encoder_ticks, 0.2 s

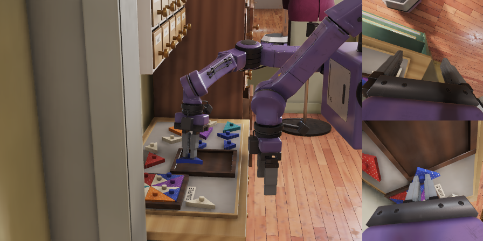R joints 94 17 80 77 -58 -86 18, 570 -4 80, 8 16 -98, -91 42 0, 15. L joints 168 17 -6 129 -13 -46 21, 390 309 124, 0 0 -100, 0 100 0, 94. Torso joints 710. Base. Camera 612 1492 666, -1 -95 -31, -100 2 -2
3120,2246,2959,2919,1389,1073,2250,15,3959,2245,1976,3511,1905,1524,2290,94,710,0,0,2048

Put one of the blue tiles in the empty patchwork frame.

3113,2260,2954,2919,1388,1075,2224,13,3959,2245,1976,3511,1904,1524,2290,94,710,0,0,2048
